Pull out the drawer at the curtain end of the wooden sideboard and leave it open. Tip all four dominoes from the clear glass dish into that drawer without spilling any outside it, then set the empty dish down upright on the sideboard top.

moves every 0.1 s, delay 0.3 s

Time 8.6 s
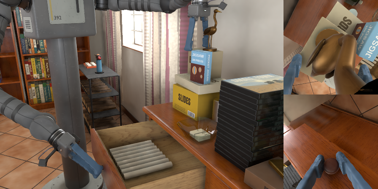C518 R464623432578553466474577559025e344551484 L560531511500600500431500428124e539483590

hold
hold
hold
hold
hold
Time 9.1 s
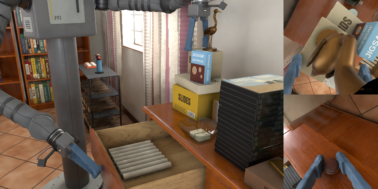C518 R464622432578553466474576559030e344551484 L560531511500600500431500428124e539483590

R494496503
R484488507
R474476511498499501500e463495508
R467462514495496503500e452487503
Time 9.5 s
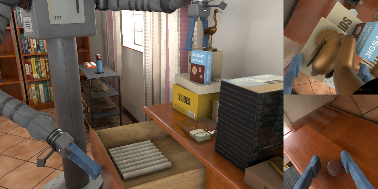C518 R463621431578553465475577559046e344550483 L560531511500600500431500428124e539483590

R468451513492493505500e451477494
R474443509489490507500e457467481
R489440505488488508500e472463471
R506440502487487509500e491465465
